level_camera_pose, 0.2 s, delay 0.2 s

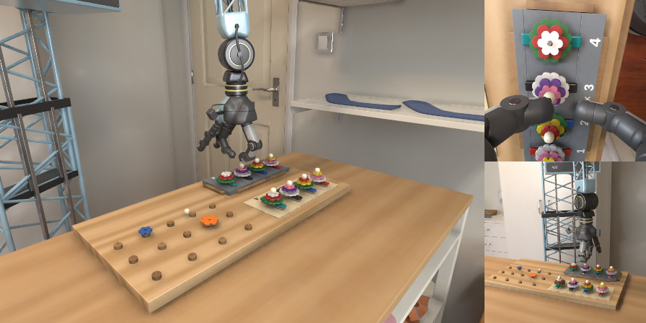R -16 286 865, 0 100 0, -71 0 71, 21, tips 0 -23 158, 30 125 157, 0 21 160, -30 122 159. Camera 373, 0 32 95, 100 1 0
R496572466500600500429500571021t500500500i500500500m500500500r500500500

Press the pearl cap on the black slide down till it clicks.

R495574467500600500429500571021r500503497
